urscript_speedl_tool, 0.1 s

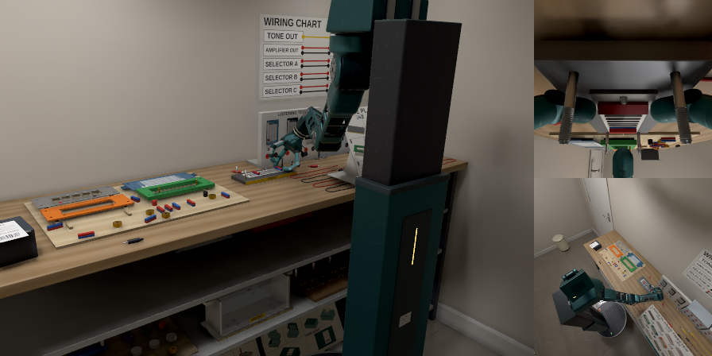R 47 469 1689, -53 75 -40, 23 -33 -91, 50, tips 0 -33 138, 29 17 138, -29 17 138. Base. Camera 503, 1 29 96, 100 -2 0

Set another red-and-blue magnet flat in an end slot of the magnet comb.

speedl(in_tool([0.000, 0.000, 0.000, 0.00, 0.00, 0.00]), a=5)
rq_move(180)
set_thumb([0.000, 0.040, -0.010])
set_index([-0.035, -0.018, -0.009])
set_middle([0.035, -0.020, -0.010])
set_base([0.000, 0.000, 0.00])
